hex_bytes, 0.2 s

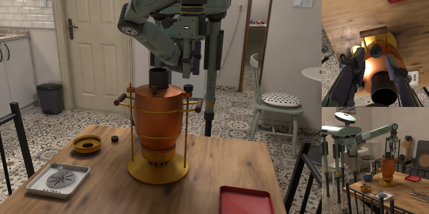R 82 187 797, 0 100 1, -41 1 -91, 37. Base. Camera 522, 0 35 94, 100 -1 0

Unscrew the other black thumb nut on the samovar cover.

80D80A868800800800B10800800800
